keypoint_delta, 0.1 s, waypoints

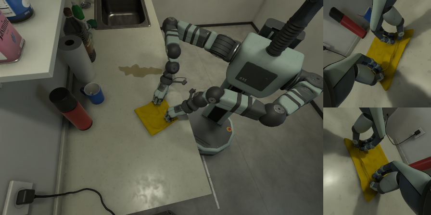R 46 739 453, -3 100 -5, -54 -6 -84, 11, tips 13 29 103, 18 49 104, 3 54 104, -11 51 102. L 103 737 363, -6 100 -1, 99 6 14, 5, tips 13 -32 102, 17 -48 104, 3 -53 104, -11 -50 102. Camera 755, 6 87 49, 100 -7 0

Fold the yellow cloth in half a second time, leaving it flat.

R500500500499500497503500504t500500501i500498500m500499500r500497500 L500500500505500500496499499t499504502i500499501m500500501r500504500
